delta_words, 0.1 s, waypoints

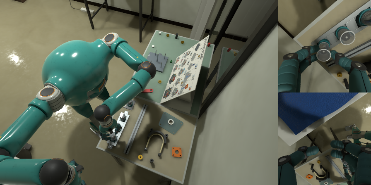R -234 742 44, 0 100 0, -62 0 79, 24, tips 0 -21 130, 12 20 131, -12 20 131. L -147 887 262, 4 99 -9, 87 1 49, 23, tips 0 20 145, 12 -20 146, -12 -20 146. Base. Camera 965, 0 86 51, 100 0 0

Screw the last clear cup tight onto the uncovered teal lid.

R up 1 away 1 close 1t500501500i500499500m500500500 L down 6 tipnear 1 tipright 1 close 15t500489497i500507498m500510497 B500499500
